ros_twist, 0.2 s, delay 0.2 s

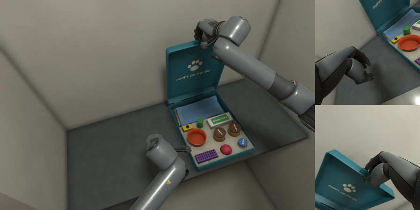R 781 -168 460, 42 -1 -91, 91 -3 42, 15, tips 17 31 124, 25 64 125, 6 63 125, -14 64 121. L 528 124 183, 0 0 -100, -100 2 0, 26, tips 17 -26 124, 25 -68 125, 6 -68 125, -13 -40 67. Base. Camera 150 202 930, 63 -16 -76, -34 -94 -9

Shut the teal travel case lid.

right_twist: {linear: {x: -0.022, y: 0.002, z: -0.001}, angular: {x: 0.00, y: 0.00, z: 0.00}}
right_gripper: {position: 0.016}
right_thumb: {thumb_x: 0.000, thumb_y: 0.000, thumb_z: 0.000}
right_index: {index_x: 0.000, index_y: 0.000, index_z: 0.000}
right_middle: {middle_x: 0.000, middle_y: 0.000, middle_z: 0.000}
right_ring: {ring_x: 0.000, ring_y: 0.000, ring_z: 0.000}
left_twist: {linear: {x: 0.000, y: 0.000, z: 0.000}, angular: {x: 0.00, y: 0.00, z: 0.00}}
left_gripper: {position: 0.026}
left_thumb: {thumb_x: 0.000, thumb_y: 0.000, thumb_z: 0.000}
left_index: {index_x: 0.000, index_y: 0.000, index_z: 0.000}
left_middle: {middle_x: 0.000, middle_y: 0.000, middle_z: 0.000}
left_ring: {ring_x: 0.000, ring_y: 0.000, ring_z: 0.000}
cmd_vel: {linear: {x: 0.000, y: 0.000}, angular: {z: 0.00}}
